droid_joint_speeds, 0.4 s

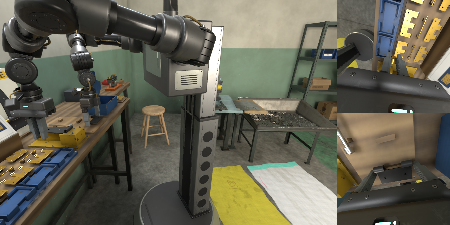R joints 99 18 -120 121 -62 -7 34, 413 -148 26, 0 1 -100, -42 -91 0, 103. L joints 106 15 -116 90 -68 16 49, 563 144 112, 0 0 -100, 91 -42 0, 15. Torso joints 746. Base. Camera 371 782 396, -35 -86 -37, -93 37 0

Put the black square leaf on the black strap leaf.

[0.00, 0.00, 0.00, 0.00, 0.00, -0.01, 0.00, 0.43, 0.00, 0.00, 0.00, 0.00, 0.00, 0.00, 0.00, 1.00, 0.000, 0.000, 0.000, 0.000]
